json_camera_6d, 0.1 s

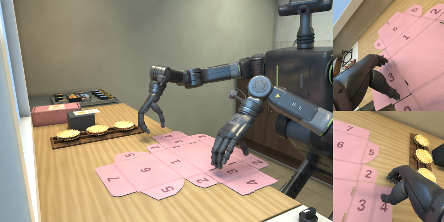R -47 67 1075, 37 93 5, -92 37 -13, 48, tips 15 15 124, 21 78 125, 4 77 125, -12 77 122, -28 79 109. L 196 141 812, 10 96 25, 90 -20 40, 96, tips 15 12 123, 21 -106 124, 4 -106 125, -13 -107 122, -28 -104 102. Base. Camera 1223, -3 -97 -24
{"right": {"position": [-0.047, 0.067, 1.075], "rotation": [0.137, 0.004, -0.991, -0.920, 0.372, -0.125], "gripper": 0.048, "thumb": [0.015, 0.015, 0.124], "index": [0.021, 0.078, 0.125], "middle": [0.004, 0.077, 0.125], "ring": [-0.012, 0.077, 0.122], "little": [-0.028, 0.079, 0.109]}, "left": {"position": [0.196, 0.141, 0.812], "rotation": [-0.430, -0.190, 0.882, 0.897, -0.196, 0.396], "gripper": 0.096, "thumb": [0.015, 0.012, 0.123], "index": [0.021, -0.106, 0.124], "middle": [0.004, -0.106, 0.125], "ring": [-0.013, -0.107, 0.122], "little": [-0.028, -0.104, 0.102]}, "base": [0.000, 0.000, 0.000]}

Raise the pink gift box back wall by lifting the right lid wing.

{"right": {"position": [-0.070, 0.061, 1.064], "rotation": [-0.133, -0.117, -0.984, -0.882, 0.466, 0.064], "gripper": 0.043, "thumb": [0.015, 0.018, 0.124], "index": [0.021, 0.075, 0.125], "middle": [0.004, 0.076, 0.125], "ring": [-0.012, 0.076, 0.122], "little": [-0.027, 0.077, 0.110]}, "left": {"position": [0.183, 0.130, 0.867], "rotation": [-0.400, -0.212, 0.892, 0.915, -0.148, 0.375], "gripper": 0.096, "thumb": [0.015, 0.012, 0.123], "index": [0.021, -0.106, 0.124], "middle": [0.004, -0.107, 0.125], "ring": [-0.013, -0.107, 0.122], "little": [-0.028, -0.104, 0.102]}, "base": [0.000, 0.000, 0.000]}
